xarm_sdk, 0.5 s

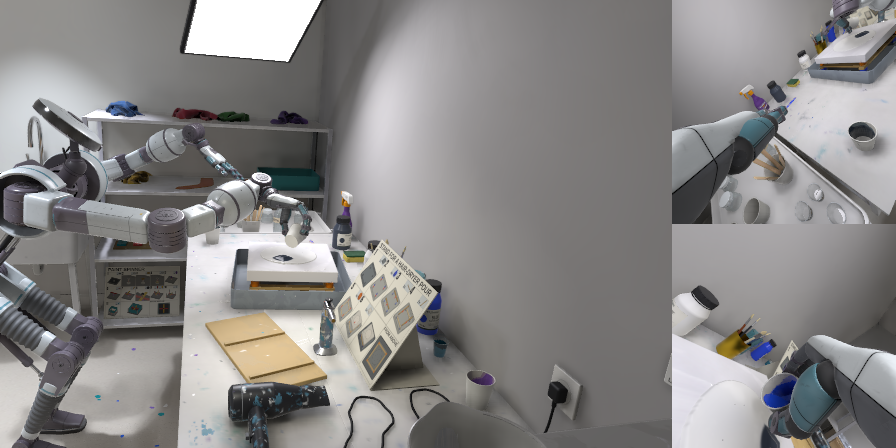R 980 -124 1002, 19 -57 -80, 76 -43 49, 53, tips 22 20 154, 29 93 154, 5 93 155. L 598 536 1031, 1 0 -100, -97 25 -1, 35, tips 73 -128 92, 38 -177 119, 6 -190 126. Base. Camera 938 -1932 1560, 10 96 -27, 99 -8 8
right.set_servo_cartesian([980.1, -124.4, 1002.2, 148.8, 20.4, 48.8])
right.set_gripper_position(375)
right.move_thumb(21.7, 19.8, 153.6)
right.move_index(29.4, 92.9, 154.3)
right.move_middle(5.5, 92.6, 154.8)
left.set_servo_cartesian([598.3, 536.2, 1031.2, -179.7, 0.1, -104.2])
left.set_gripper_position(251)
left.move_thumb(72.5, -128.0, 91.8)
left.move_index(37.9, -177.4, 118.9)
left.move_middle(6.0, -189.8, 126.0)
base.move(0.0, 0.0, 0.0)

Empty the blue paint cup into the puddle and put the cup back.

right.set_servo_cartesian([984.8, -111.7, 996.0, 141.1, 39.5, 45.2])
right.set_gripper_position(270)
right.move_thumb(21.8, 24.1, 153.2)
right.move_index(29.2, 89.7, 153.9)
right.move_middle(5.5, 91.0, 154.5)
left.set_servo_cartesian([598.2, 536.1, 1031.4, -179.6, 0.1, -104.2])
left.set_gripper_position(253)
left.move_thumb(72.2, -128.2, 91.7)
left.move_index(37.8, -177.7, 118.6)
